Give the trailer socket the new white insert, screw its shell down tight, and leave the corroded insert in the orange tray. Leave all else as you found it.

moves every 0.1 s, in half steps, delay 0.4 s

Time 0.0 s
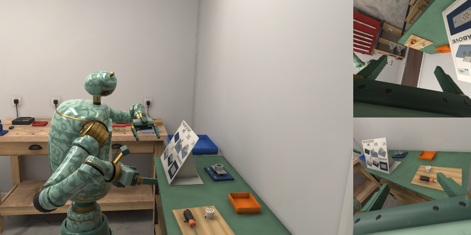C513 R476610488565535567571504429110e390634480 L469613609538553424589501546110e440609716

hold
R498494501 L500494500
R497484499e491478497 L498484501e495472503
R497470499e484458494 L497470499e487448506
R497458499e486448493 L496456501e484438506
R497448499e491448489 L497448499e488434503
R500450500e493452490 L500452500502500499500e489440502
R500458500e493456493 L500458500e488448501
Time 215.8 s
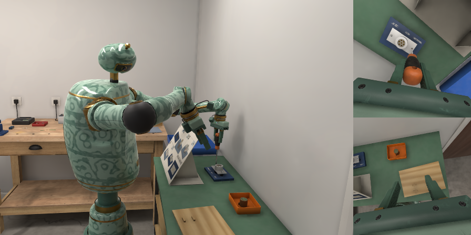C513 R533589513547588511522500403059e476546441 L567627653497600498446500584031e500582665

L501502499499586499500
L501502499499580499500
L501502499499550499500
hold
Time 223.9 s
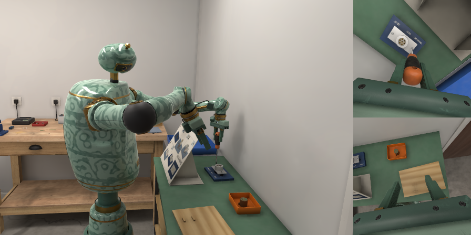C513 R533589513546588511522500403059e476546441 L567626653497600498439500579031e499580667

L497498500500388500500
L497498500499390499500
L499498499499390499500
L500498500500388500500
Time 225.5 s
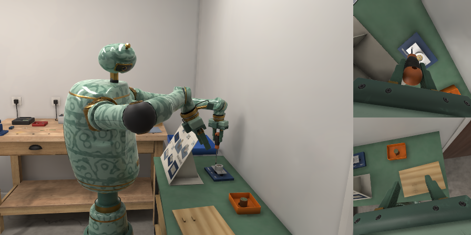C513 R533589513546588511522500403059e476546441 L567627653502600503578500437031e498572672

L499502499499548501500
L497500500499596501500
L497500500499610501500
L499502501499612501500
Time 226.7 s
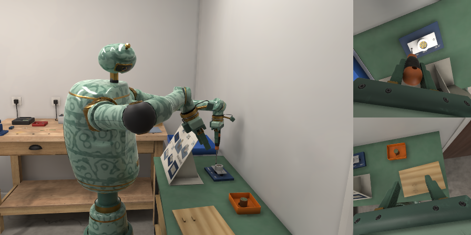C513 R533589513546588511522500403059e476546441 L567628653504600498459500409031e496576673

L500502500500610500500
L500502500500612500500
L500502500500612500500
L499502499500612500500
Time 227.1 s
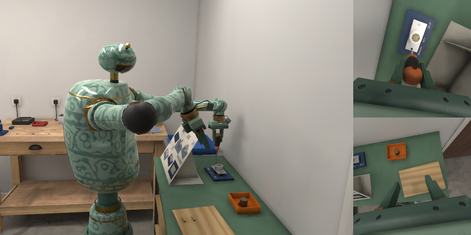C513 R533589513546588511522500403059e476546441 L567628653501600496404500471031e497578671

L499502499500612500500
L500502500500612500500
L500502500499612501500
L499500499500612500500
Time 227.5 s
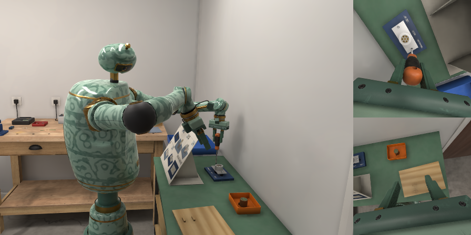C513 R533589513546588511522500403059e476546441 L567628654498600497421500562031e499580668

L499500499500612500500
L499496499499604501500
L499492499499562501500
L499488499500514500500
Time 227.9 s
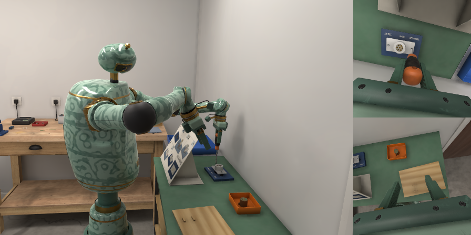C513 R533589513546588511522500403059e476546441 L567628654496600500495500600031e500582665

L499490501500456500500
L499496501500410500500
L500498500500392500500
L500498500500390500500
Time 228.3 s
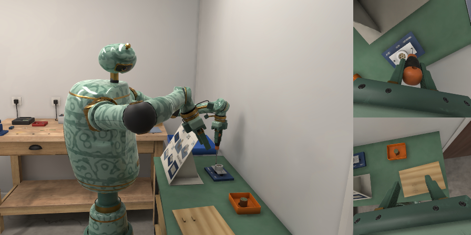C513 R533589513546588511522500403059e476546441 L567628653497600502559500581031e500584664

L499498501501390499500
L499498501501388499500
L499498501499388499500
L499498499499390499500
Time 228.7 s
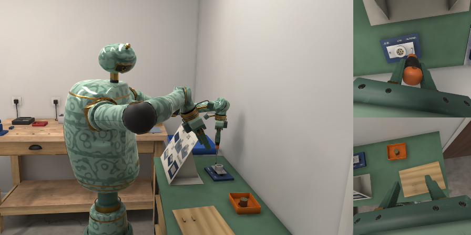C513 R533589513546588511522500403059e476546441 L567626653496600500509500600031e500581665

L497498500500388500500
L499498501500388500500
L500498500500390500500
L499498499500390500500
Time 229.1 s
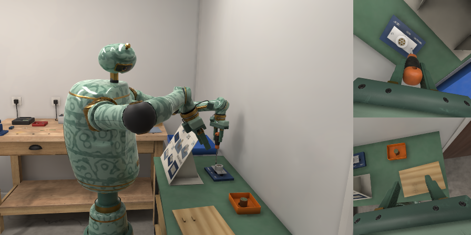C513 R533589513546588511522500403059e476546441 L567626654497600497431500572031e499579668

L497498500500388500500
L497500500500388500500
L499498499499390499500
L499498499499388499500
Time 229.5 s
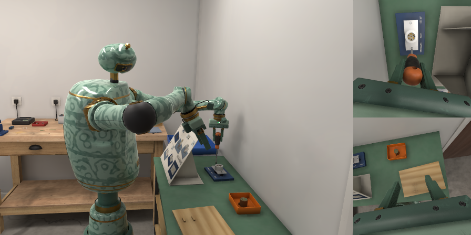C513 R533589513546588511522500403059e476546441 L567626654500600496400500506031e498578670

L499498499500388500500
L499498499500390500500
L500498500499390499500
L499498501499388499500
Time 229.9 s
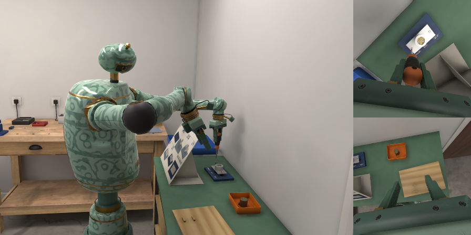C513 R533589513546588511522500403059e476546441 L567627653503600498438500422031e496576673

L497496500500388500500
L499498499501396499500
L500506500501436499500
L500512500500478500500
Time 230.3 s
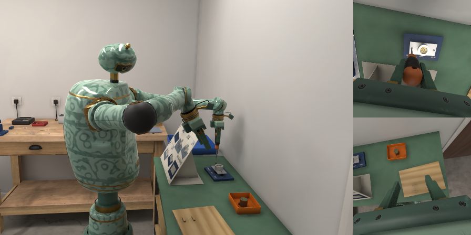C513 R533589513546588511522500403059e476546441 L567627653504600500508500400031e497573673

hold
hold
L497502500
hold
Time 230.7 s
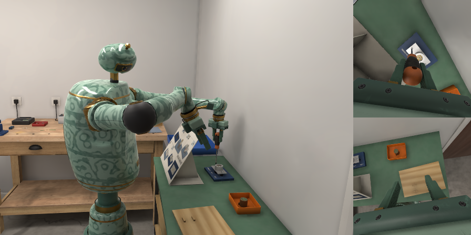C513 R533589513546588511522500403059e476546441 L567627653503600503578500437031e497571673

L497502500500508500500
L499500501499548501500
L499500501500590503500
L500502500500608503500
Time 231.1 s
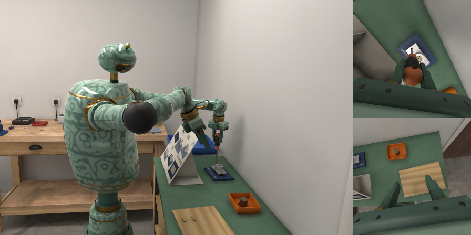C513 R533589513546588511522500403059e476546441 L567628653503600503579500438031e497571672

L499502501501610501500
L499502501500612500500e497506503
L499502501499612501500
L500502500501612501500
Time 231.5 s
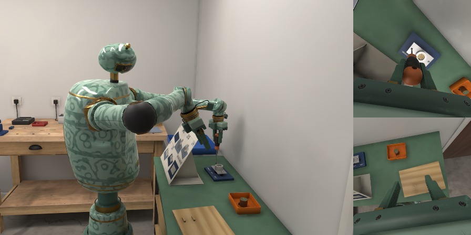C513 R533589513546588511522500403059e476546441 L567628653504600502560499420031e497573673

L500502500501610501500
L500502500501612501500
L500502500500612500500
L500502500500612500500
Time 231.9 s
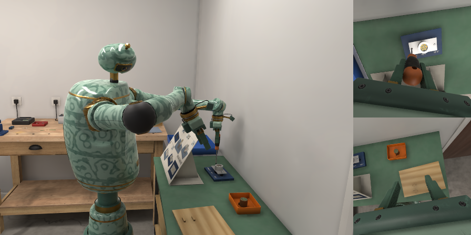C513 R533589513547588511522500403059e476546441 L567628653505600499479500402031e496575673

L500502500500612500500
L500502500500612500500
L500502500500610500500
L500502500500610500500
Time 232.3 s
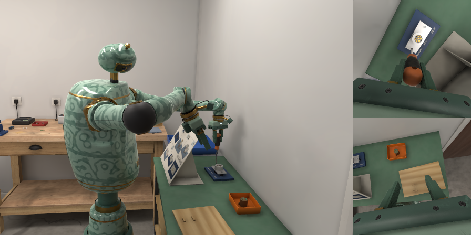C513 R533589513546588511522500403059e476546441 L567628654502600496408500461031e497577672

L499502499500612500500
L499502499500612500500
L499502499500612500500
L499502499500612500500
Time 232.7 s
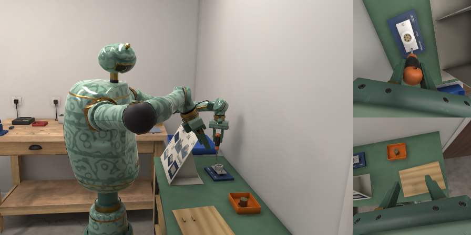C513 R533589513546588511522500403059e476546441 L567628654498600496410500544031e498579669

L499500499500612500500
L499500499500612500500
L499496499500602500500
L500492500500564500500
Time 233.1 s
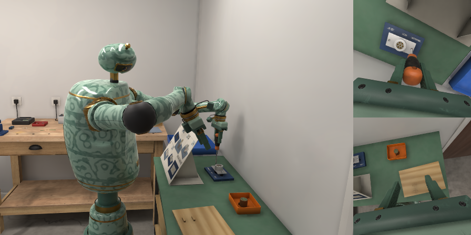C513 R533589513546588511522500403059e476546441 L567628654496600499474500597031e499581666

L500488500500514500500
L499492499500454500500
L499496499500410500500
L500496500500392500500
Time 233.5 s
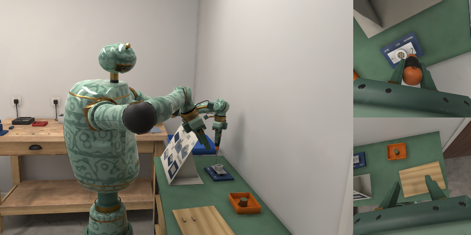C513 R533589513546588511522500403059e476546441 L567628654497600502546500589031e499583665

L501498501500390500500
L499498501500388500500
L499498501500388500500
L499498501500390500500
